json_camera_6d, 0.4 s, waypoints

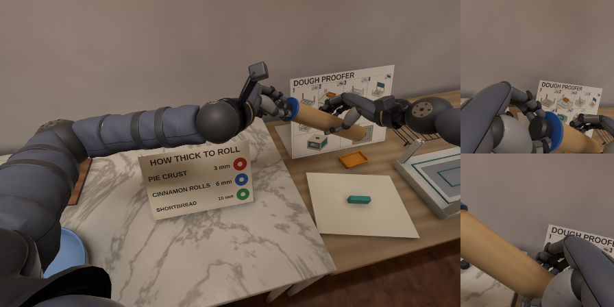R 264 -88 621, -51 42 75, -11 -90 43, 41, tips 15 17 124, 21 74 125, 4 74 125, -12 75 121, -27 73 109. L 127 -112 538, 85 16 51, 22 76 -61, 28, tips 15 -26 124, 24 -68 126, 6 -69 125, -10 -40 66, -21 -39 60. Base. Camera 659, 0 -64 -77
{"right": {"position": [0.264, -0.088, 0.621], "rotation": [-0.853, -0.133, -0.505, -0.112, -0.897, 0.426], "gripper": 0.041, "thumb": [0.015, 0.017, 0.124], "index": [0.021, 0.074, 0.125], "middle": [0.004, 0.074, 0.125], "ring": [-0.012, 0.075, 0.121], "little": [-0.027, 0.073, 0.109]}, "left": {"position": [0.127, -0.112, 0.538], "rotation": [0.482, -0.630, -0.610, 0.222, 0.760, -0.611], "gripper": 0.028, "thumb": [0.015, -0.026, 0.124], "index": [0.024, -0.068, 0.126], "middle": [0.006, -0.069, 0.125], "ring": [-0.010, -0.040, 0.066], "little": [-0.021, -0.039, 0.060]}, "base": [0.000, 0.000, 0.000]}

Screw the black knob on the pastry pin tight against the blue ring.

{"right": {"position": [0.264, -0.088, 0.620], "rotation": [-0.853, -0.134, -0.504, -0.111, -0.898, 0.427], "gripper": 0.027, "thumb": [0.018, 0.061, 0.108], "index": [0.020, 0.052, 0.119], "middle": [0.005, 0.060, 0.120], "ring": [-0.012, 0.068, 0.120], "little": [-0.027, 0.069, 0.109]}, "left": {"position": [0.127, -0.112, 0.537], "rotation": [0.517, -0.436, -0.737, 0.108, 0.887, -0.449], "gripper": 0.009, "thumb": [0.017, -0.050, 0.116], "index": [0.022, -0.056, 0.121], "middle": [0.005, -0.055, 0.120], "ring": [-0.010, -0.040, 0.061], "little": [-0.020, -0.040, 0.055]}, "base": [0.000, 0.000, 0.000]}
